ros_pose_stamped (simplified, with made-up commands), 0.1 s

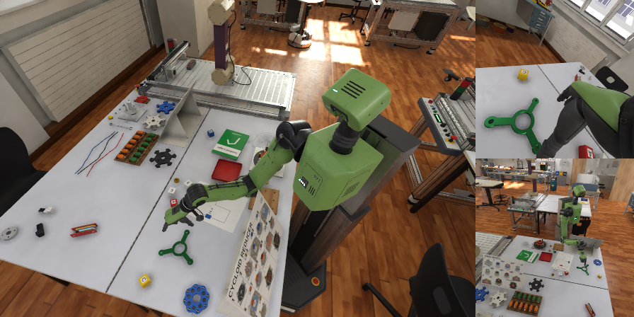R 548 -237 845, 0 0 -100, 96 -29 -1, 72, tips 15 -12 123, 15 106 123, 7 43 74, -10 40 66. Base. Camera 576 269 1789, -35 -57 -74, -87 50 3
pose: {position: {x: 0.5483, y: -0.2367, z: 0.8448}, orientation: {x: -0.802, y: -0.598, z: 0.001, w: 0.003}}
gripper: {position: 0.0719}
thumb: {thumb_x: 0.0153, thumb_y: -0.0121, thumb_z: 0.1231}
index: {index_x: 0.0152, index_y: 0.1062, index_z: 0.1235}
middle: {middle_x: 0.0066, middle_y: 0.0433, middle_z: 0.0739}
ring: {ring_x: -0.0098, ring_y: 0.0402, ring_z: 0.0658}
base: {forward: 0.0000, left: 0.0000, turn_left: 0.000}

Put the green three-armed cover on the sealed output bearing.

pose: {position: {x: 0.5481, y: -0.2360, z: 0.8367}, orientation: {x: -0.823, y: -0.567, z: -0.023, w: 0.019}}
gripper: {position: 0.0588}
thumb: {thumb_x: 0.0153, thumb_y: -0.0014, thumb_z: 0.1243}
index: {index_x: 0.0152, index_y: 0.0962, index_z: 0.1255}
middle: {middle_x: 0.0066, middle_y: 0.0433, middle_z: 0.0738}
ring: {ring_x: -0.0098, ring_y: 0.0402, ring_z: 0.0659}
